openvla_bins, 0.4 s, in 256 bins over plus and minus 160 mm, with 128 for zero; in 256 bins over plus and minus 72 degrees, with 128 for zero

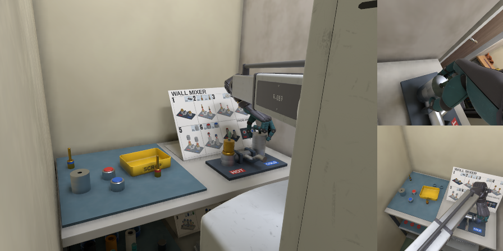R 286 42 1052, -2 96 28, 90 14 -42, 56, tips 15 13 122, 24 85 123, 6 83 123, -9 32 78, -18 32 70. Base. Camera 433, 2 -96 -28

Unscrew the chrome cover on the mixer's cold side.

128 131 129 128 128 128 105 129 141 126 128 122 128 128 120 126 128 127 125 129 128 126 128 128 128
